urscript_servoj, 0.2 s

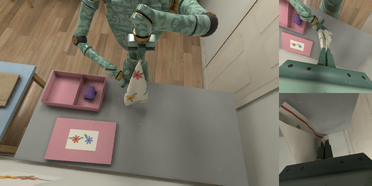R joints 32 27 -68 94 76 -29 -27, 395 50 175, 24 85 -48, -96 28 1, 2. L joints 109 20 -82 90 153 -130 -51, 427 62 542, 0 -1 -100, -15 99 -1, 3. Torso joints 499. Base. Camera 881 88 1112, -43 -1 -90, -12 99 5
servoj([0.5551, 0.4775, -1.1946, 1.6410, 1.3323, -0.5009, -0.4783]) # right
rq_move(251) # right
servoj([1.9000, 0.3513, -1.4243, 1.5746, 2.6751, -2.2627, -0.8916]) # left
rq_move(248) # left
set_torso([0.499])
set_base([0.000, 0.000, 0.0000])

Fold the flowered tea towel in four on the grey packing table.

servoj([0.5654, 0.5203, -1.1793, 1.7251, 1.2675, -0.5880, -0.3453]) # right
rq_move(255) # right
servoj([1.9810, 0.3973, -1.5258, 1.6342, 2.6488, -2.1197, -0.5669]) # left
rq_move(243) # left
set_base([0.000, 0.000, 0.0003])
